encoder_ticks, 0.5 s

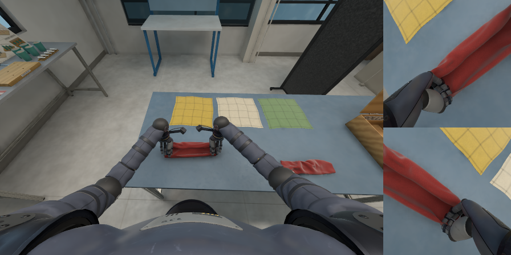R joints 28 20 -44 85 35 -97 40, 431 -121 31, -66 1 -75, 75 -1 -66, 0, tips 16 42 123, 20 55 125, 4 55 124, -12 51 122, -28 53 110. L joints 21 15 -34 88 26 -102 32, 420 126 31, -66 1 -75, -75 1 66, 0, tips 15 -43 122, 21 -57 125, 4 -56 125, -12 -52 122, -28 -54 109. Torso joints 834. Base. Head 0 54. Camera 123 0 716, 58 0 -81, 0 -100 0
2367,2271,1549,3020,2449,944,2501,0,16,42,123,20,55,125,4,55,124,-12,51,122,-28,53,110,2291,2216,1666,3051,2343,891,2407,0,15,-43,122,21,-57,125,4,-56,125,-12,-52,122,-28,-54,109,834,0,0,2048,2048,2666

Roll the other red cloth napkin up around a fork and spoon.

2399,2260,1563,3007,2480,890,2494,0,16,47,121,21,51,123,4,55,125,-12,51,122,-28,53,110,2331,2203,1678,3031,2370,833,2402,0,16,-48,121,21,-52,123,4,-55,124,-12,-52,122,-28,-54,109,834,0,0,2048,2047,2666
